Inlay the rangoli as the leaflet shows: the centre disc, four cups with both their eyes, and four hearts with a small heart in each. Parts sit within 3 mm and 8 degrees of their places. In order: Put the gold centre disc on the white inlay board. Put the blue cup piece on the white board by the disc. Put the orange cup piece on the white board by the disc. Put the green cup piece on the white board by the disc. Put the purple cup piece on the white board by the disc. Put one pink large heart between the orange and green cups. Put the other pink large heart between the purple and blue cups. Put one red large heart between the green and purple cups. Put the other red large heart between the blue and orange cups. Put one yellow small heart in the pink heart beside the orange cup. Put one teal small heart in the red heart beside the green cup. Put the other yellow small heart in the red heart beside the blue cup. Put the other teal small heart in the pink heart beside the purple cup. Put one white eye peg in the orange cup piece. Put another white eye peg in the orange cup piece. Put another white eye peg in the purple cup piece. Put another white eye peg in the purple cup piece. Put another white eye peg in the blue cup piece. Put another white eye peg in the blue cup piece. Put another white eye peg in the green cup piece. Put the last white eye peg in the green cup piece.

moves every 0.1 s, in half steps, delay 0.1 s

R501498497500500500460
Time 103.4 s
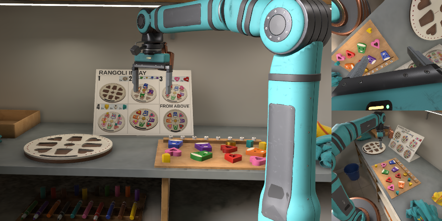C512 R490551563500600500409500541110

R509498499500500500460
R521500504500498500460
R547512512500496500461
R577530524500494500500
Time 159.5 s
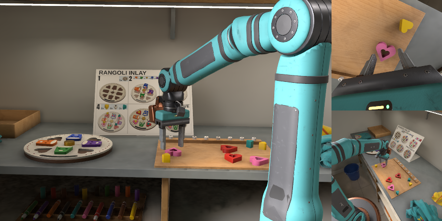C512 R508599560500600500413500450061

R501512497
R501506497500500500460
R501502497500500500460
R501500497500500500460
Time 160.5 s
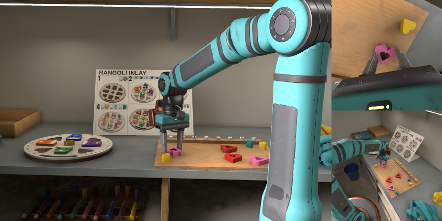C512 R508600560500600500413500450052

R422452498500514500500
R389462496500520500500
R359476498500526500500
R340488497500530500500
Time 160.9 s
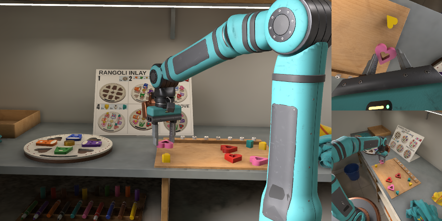C512 R496594560501600500410501457052

R330494496501532502500
R325496495499532503500
R323498496499532503500
R323498496499532503500
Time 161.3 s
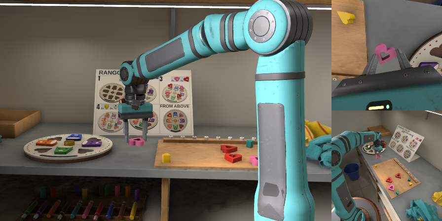C512 R473593560501600500404501471052

R323498496501532502500
R322498494501532502500
R322498494501532502500
R323500496499532503500
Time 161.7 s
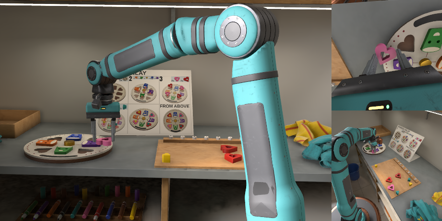C512 R442593560501600500401501490052

R323502496499532503500
R326506497498530501500
R337510497500528500500
R355512495500526500500
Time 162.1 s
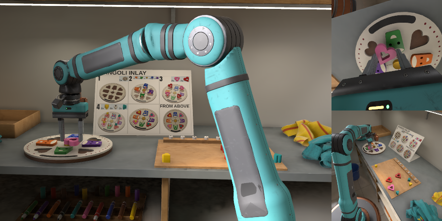C512 R418593559500600500400500505052

R389510496501520502500
R424506497501516502500
R457502498
R480500498
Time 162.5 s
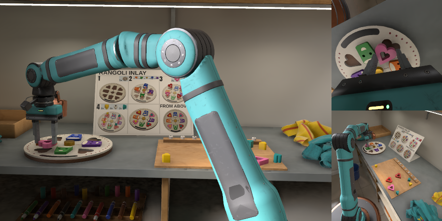C512 R399595559501600500401501517052

hold
hold
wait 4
R501504497
R501512497500498500500
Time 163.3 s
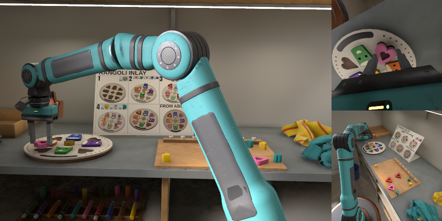C512 R396595559500600500402500519052

R501516497
R501518497
R501516497
R501516497
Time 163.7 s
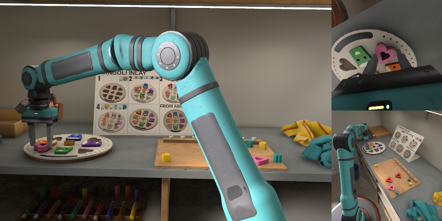C512 R396598559500600500402500518052

R501512497
hold
hold
hold
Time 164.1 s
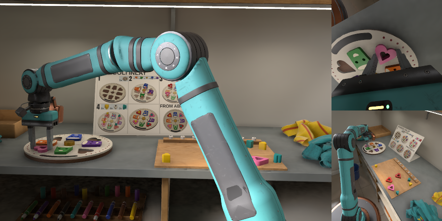C512 R396600559500600500402500518052

R502498499500500500510
R502498499500500500509
hold
R501498497
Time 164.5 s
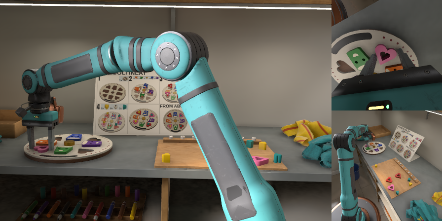C512 R396600559500600500402500518061

R501496497
R501488497
R502476496
R510464497
R521456497500496500500
R551458493500492500500
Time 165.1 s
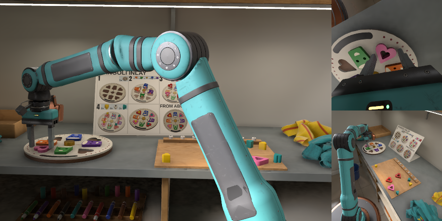C512 R396598559500600500402500518061

R584466489500484500500
R624478485500478500500
R652486482500472500500
R672494479500468500500
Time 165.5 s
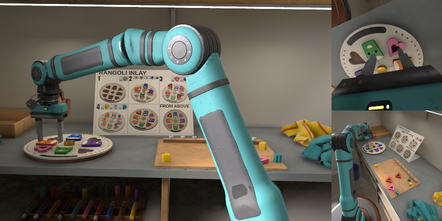C512 R409593558500600500400500510061

R681496479500468500500
R684498477500466500500
R684496477502466499500
R684498477502466499500
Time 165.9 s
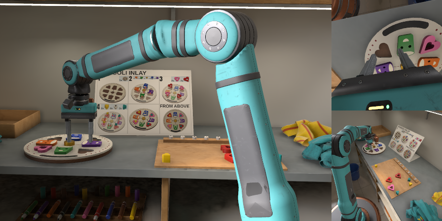C512 R437593555499600500400499492061

R684496477502466499500
R684498477500466500500
R685498478499466498500
R685498478501466497500
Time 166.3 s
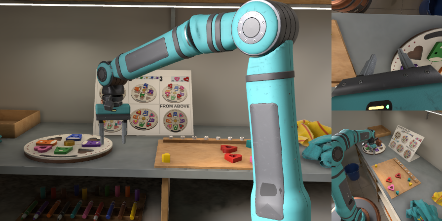C512 R465593552499600500403499474061

R685496478501466497500
R685496478502466499500
R685496478502468499500
R685498478502468499500
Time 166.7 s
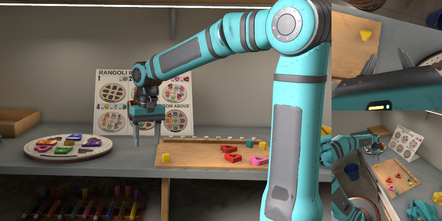C512 R490593549499600500409499459061

R685498478501466497500
R685498478501466497500
R685496478501466497500
R685496478501466497500
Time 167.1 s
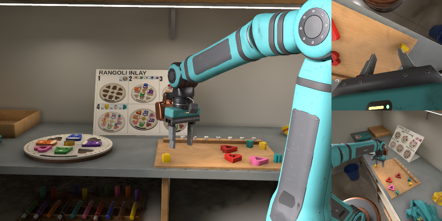C512 R522593546499600500419499441061

R685496478501466497500
R682500478501466497500
R679504480501468497500
R667506480501470497500
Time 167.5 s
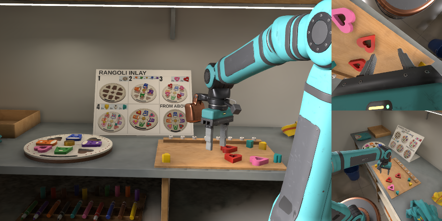C512 R547593543499600500430499429061

R653508483501472497500
R622508486501478497500
R589506489500484496500
R553502494
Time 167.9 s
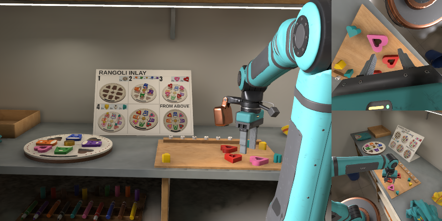C512 R573594540498600500442499418061

hold
hold
hold
R499498498500500500500
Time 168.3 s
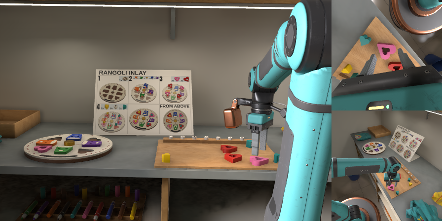C512 R578595540500600500445500417061

R499498498
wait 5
R498508497
R499520494
R499530494
R499534494
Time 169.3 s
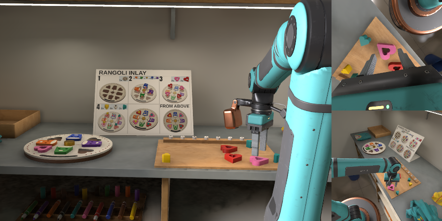C512 R578596539500600500445500417061

R498530497
R498522497
R499514498
R499506498500500500460
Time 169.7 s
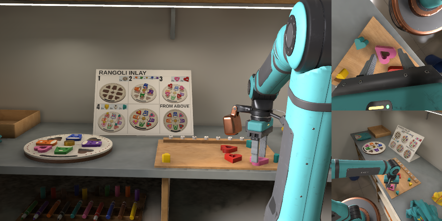C512 R578601539500600500445500417061

R499502498500500500460
R499500498500500500460
R499498498500500500490
R499498498500500500490
R499488498500500500490
R496476500500502500500
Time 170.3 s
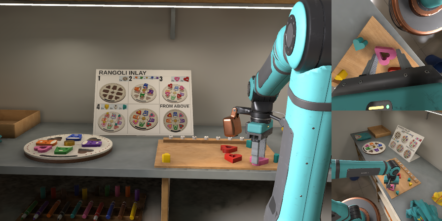C512 R578602539500600500445500417052

R481460507500510500500
R456452517500522500500
R418454530500540500500
R384462543500556500500
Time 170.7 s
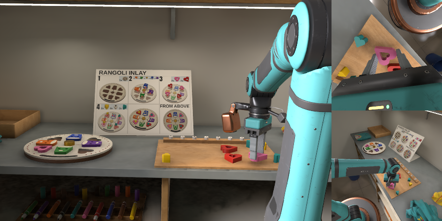C512 R576597540500600500441500419052

R352476556500570500500
R332486562501580502500
R319494568501584502500
R315498568501586502500
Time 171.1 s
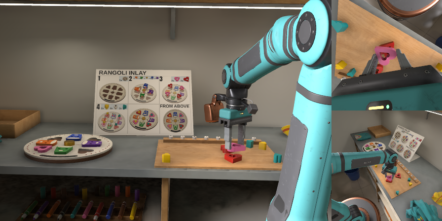C512 R553593549501600500415501448052

R315498568501588502500
R315498568501588502500
R315498568502588503500
R313498569501588502500
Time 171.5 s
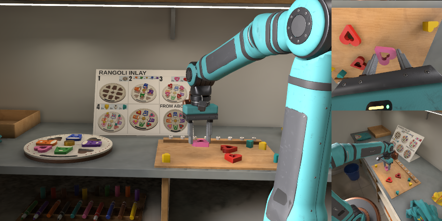C512 R524592560501600500400501492052

R315500568501588502500
R315500568501588502500
R315500568501588502500
R316498570501588502500
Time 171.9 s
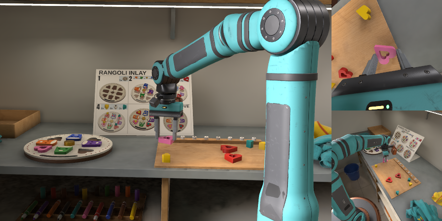C512 R499593569501600500405501532051

R316498570501588502500
R316500570501588502500
R318502569501588502500
R319506568501586502500
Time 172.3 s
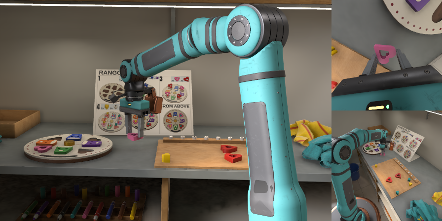C512 R471593580501600500430501572052

R332510562501582502500
R349512555501572502500
R383510542499556503500
R418506530499540503500
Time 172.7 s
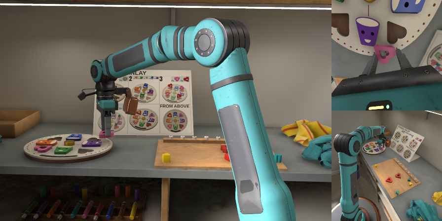C512 R444594590501600500469500595052

R454502516
hold
hold
hold
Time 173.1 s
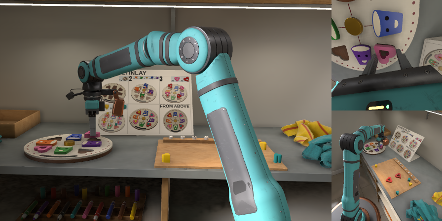C512 R433595594500600500486500599052

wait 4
R506500499502502499500
R509504499
R509508499
R506510499500502500500
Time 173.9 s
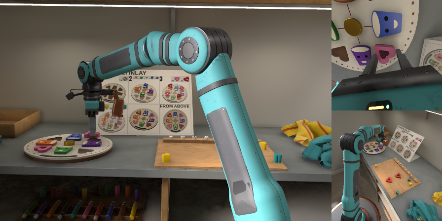C512 R434596595500600500486500599052

R503510498
R502512499
R501514497
R501516497
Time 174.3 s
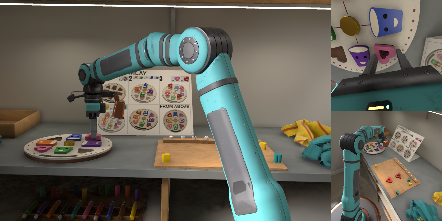C512 R434598595500600500487500599052

R501512497
hold
hold
hold
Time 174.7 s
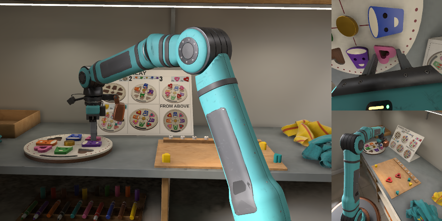C512 R434600595500600500487500599052

R501500497500500500510
R501500497500500500509
hold
hold
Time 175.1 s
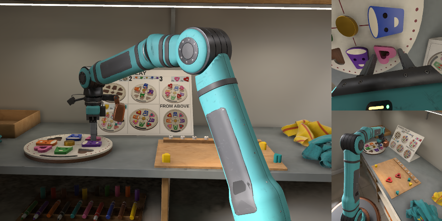C512 R434601595500600499487501599061

R502490499
R502480499
R505468497
R513458495503502501500
R534456491503506501500
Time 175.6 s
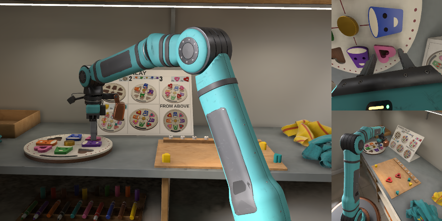C512 R435599595500600499487501599061

R565462484500510500500
R602474479500516500500
R637484472500520500500
R663492468500524500500
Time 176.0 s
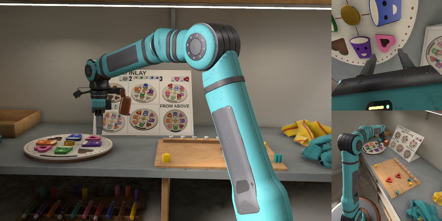C512 R445593593500600500493500600061

R677496465500526500500
R682496462500526500500
R684498461499526498500
R684496461501526497500
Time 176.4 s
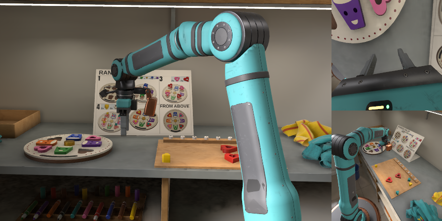C512 R471593588499600500506500600061

R685498462501528497500
R685498462501528497500
R685498462499528498500
R685496462499526498500
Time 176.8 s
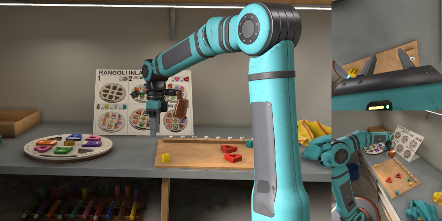C512 R496593583499600500519500598061

R685496462499526498500
R685498462501528497500
R685502462501528497500
R677506465501526497500
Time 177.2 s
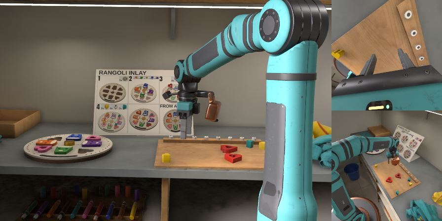C512 R525593578499600500533501594061

R664508467501524497500
R637508472499520498500
R602506479501516497500
R565504487
